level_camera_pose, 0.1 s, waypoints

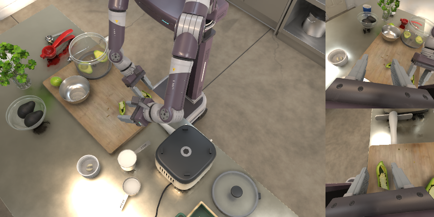R -82 1121 713, 54 75 -38, -58 1 -81, 56. L -144 961 526, -76 56 34, 42 0 91, 57. Base. Camera 1189, 0 87 49, 100 1 0
R479780428554575462442501419056 L464740381424556534542500591057 B500500500

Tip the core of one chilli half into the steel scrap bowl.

R479781428554575462442500418056 L464740382425556534541500591057
